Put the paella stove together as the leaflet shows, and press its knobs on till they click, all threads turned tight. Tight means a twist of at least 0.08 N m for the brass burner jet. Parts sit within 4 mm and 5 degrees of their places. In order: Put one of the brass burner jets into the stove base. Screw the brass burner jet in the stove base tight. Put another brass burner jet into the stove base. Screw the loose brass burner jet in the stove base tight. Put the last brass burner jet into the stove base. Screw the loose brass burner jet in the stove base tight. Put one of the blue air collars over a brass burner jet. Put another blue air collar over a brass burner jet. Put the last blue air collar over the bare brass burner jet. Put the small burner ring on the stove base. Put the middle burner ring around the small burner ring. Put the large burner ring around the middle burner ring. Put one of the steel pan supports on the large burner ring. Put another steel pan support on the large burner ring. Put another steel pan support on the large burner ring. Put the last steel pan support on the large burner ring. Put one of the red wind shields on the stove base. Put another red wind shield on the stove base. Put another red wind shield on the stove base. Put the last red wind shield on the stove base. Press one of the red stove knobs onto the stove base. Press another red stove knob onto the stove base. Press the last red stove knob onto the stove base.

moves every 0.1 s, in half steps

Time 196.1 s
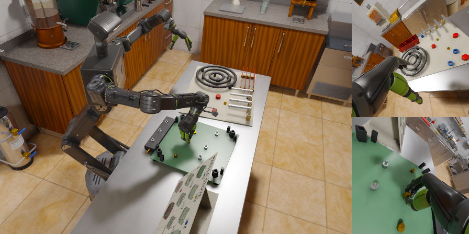C541 R525749496501600499439500421009t515532624i526561627m506551623r490543556l478541551e478680481 L514695643501600500400501502096t515512623i521394624m504394625r487393622l472396602e453685699

R499498499501426499500t500492500i500509499m500514501r500498502l500499502e481476479
R499498499501404499500t500494500i499508498m501518501r500497504l501497503
R499498499500394497500t500498500m501519502r500497504l500498505
R499498499500392500500t500500501i498500500m501507502r500499506e452480449
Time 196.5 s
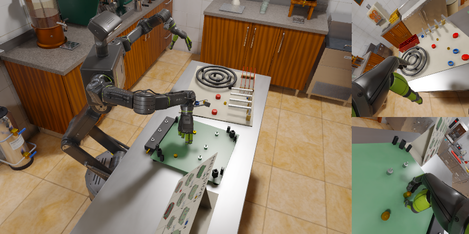C541 R525749496502600499506499400028t515526624i525569625m506570624r490540560l478539555e472675474 L514695643501600500400501502096t515512623i521394624m504394625r487393622l472396602e453685700

R497498500500388500500m500499501l500500502e441498435
R497498500500388500500i499497500l501500502
R497496500501390499500r500500502e421536421
R499496499501392499500i500499500r500500502l501500502
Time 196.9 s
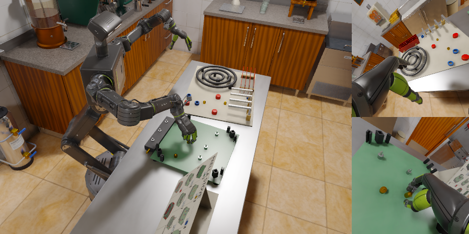C541 R525749496501600499577499437026t515526625i523567625m506567625r490540565l479539558e457678459 L514695643501600500400501502096t515512623i521394624m504394625r487393622l472396602e453685699

R497498497501394499500
R499498499501398499500l500500502
R499498499501408499500
R500498497501420499500e461508482
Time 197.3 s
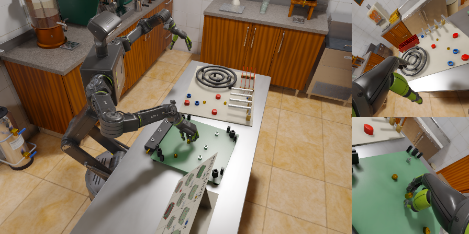C541 R524749496501600499600499504026t515526625i524567625m506567625r490540566l479539560e442684449 L514695643501600500400501502096t515512623i521394624m504394625r487393622l472396602e453685699

R499498499501428499500
R499496499500432500500
R500498497500434500500e500520497
R500498497501438499500e503530497
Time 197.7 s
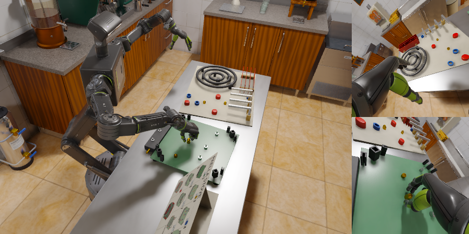C541 R525749496501600499586500552026t515526625i524567625m506567625r490540566l479539560e439685448 L514695643501600500400501502096t515512623i521394624m504394625r487393622l472396602e453685699

R499498499501460499500
R497496500500484500500
R497496500500496500500
hold
